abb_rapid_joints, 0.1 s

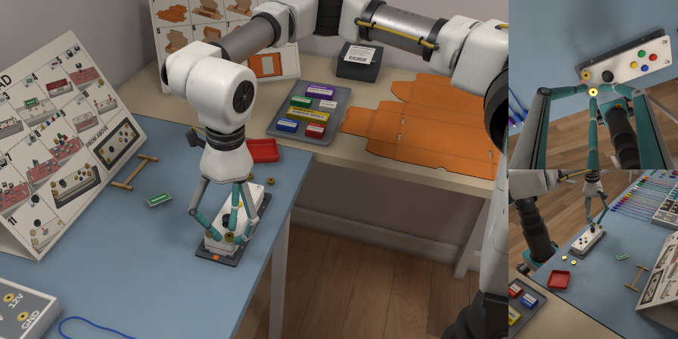R joints 101 21 -93 99 -87 87 37, 472 41 857, 0 1 -100, -75 -66 0, 25, tips 0 -19 199, 16 9 200, -16 9 199. Torso joints 255. Base. Camera 197 564 1470, 31 -72 -62, -92 -40 1
MoveAbsJ [100.9,21.4,-93.5,99.4,-87.1,87.2,36.8], vmax, fine, tool0;
g_MoveTo 24.5;
Set_thumb [0.0,-18.8,199.4];
Set_index [16.2,9.3,199.6];
Set_middle [-16.2,9.1,199.4];
Set_torso [255.1];
Set_base [0.0,0.0,0.0];

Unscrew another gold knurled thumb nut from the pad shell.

MoveAbsJ [101.4,21.4,-94.1,99.6,-86.8,86.7,79.9], vmax, fine, tool0;
g_MoveTo 24.8;
Set_thumb [0.0,-18.2,199.5];
Set_index [15.7,9.4,199.7];
Set_middle [-15.7,9.2,199.4];
Set_base [0.0,0.1,0.0];
